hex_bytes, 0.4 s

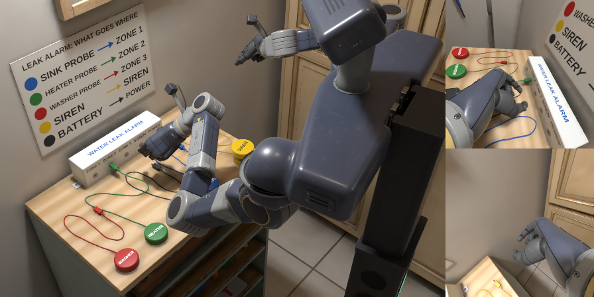R 36 847 1351, -66 72 20, 29 0 96, 12, tips 15 27 124, 15 66 125, 6 44 74, -10 40 66, -22 39 60. L -236 973 1098, -50 69 53, 62 -14 77, 13, tips 15 -27 124, 15 -67 125, 6 -43 74, -10 -40 66, -21 -39 60. Base. Camera 1072, -1 67 74, 100 2 0

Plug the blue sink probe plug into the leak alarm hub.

800800800800800800DED8008008008008008008008008008008008008008008005D2BB87528E87EB95EDE3800800800800800800800800800800800800800800800800800800
